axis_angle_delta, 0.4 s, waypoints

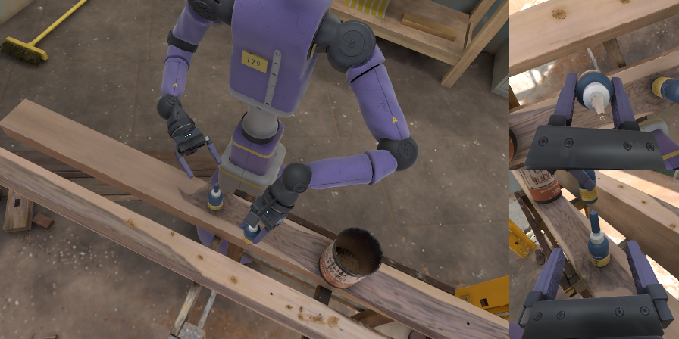R 292 -46 989, 52 83 -21, 85 -53 0, 68. L 391 129 984, 50 -24 -83, -45 -89 -1, 35. Camera 693 169 1760, -50 -11 -86, -41 91 12

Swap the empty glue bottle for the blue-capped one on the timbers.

right position: 0.0 0.0 0.0
left position: -5.6 -2.3 -3.6; rotation: -0.01 0.06 -1.00 8.8; gripper: 3.1
